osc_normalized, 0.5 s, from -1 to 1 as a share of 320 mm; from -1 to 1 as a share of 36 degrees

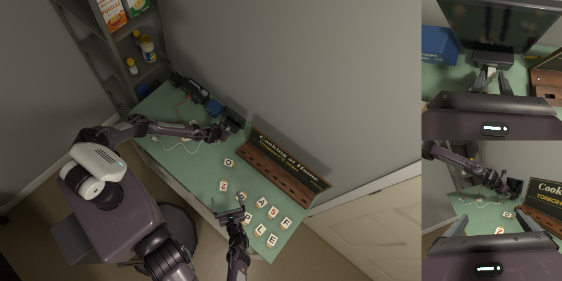R 396 -155 210, 42 87 -25, 91 -42 3, 110. L 677 158 65, 68 12 -72, 18 -98 0, 30. Base. Camera 170 -288 1389, 27 31 -91, 78 -63 2

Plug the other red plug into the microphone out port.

[-0.034, -0.138, -0.238, -0.345, 0.257, -0.339, 0.40, -0.229, 0.097, 0.111, 0.001, -0.002, 0.032, 0.46, 0.000, 0.000, 0.000]
